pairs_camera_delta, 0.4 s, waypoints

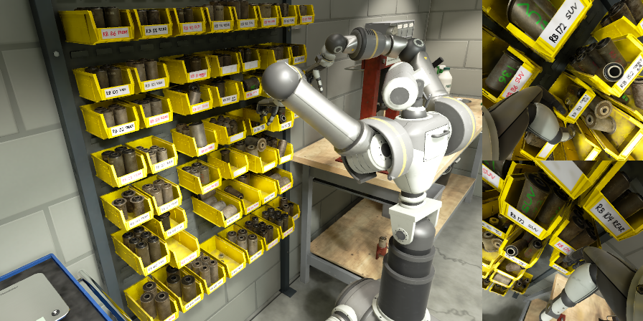R 290 -294 1403, 5 92 39, -56 -30 78, 81, tips 13 -10 103, 18 89 104, 3 90 105, -11 90 102, -24 88 86. L 93 -156 1336, -23 84 50, 58 53 -62, 15, tips 12 -20 105, 13 -59 105, 5 -36 63, -8 -34 56, -18 -33 50. Camera 1619, -5 -92 -39

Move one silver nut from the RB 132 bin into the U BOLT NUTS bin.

R: position x=+0 y=+0 z=+0 | L: position x=-54 y=-9 z=+68 rotation rx=-1.0 ry=-0.6 rz=+12.0 grip=+1 thumb thumb_x=+0 thumb_y=+0 thumb_z=+0 index index_x=+0 index_y=+0 index_z=+0 middle middle_x=+0 middle_y=+0 middle_z=+0 ring ring_x=+0 ring_y=+0 ring_z=+0 little little_x=+0 little_y=+0 little_z=+0
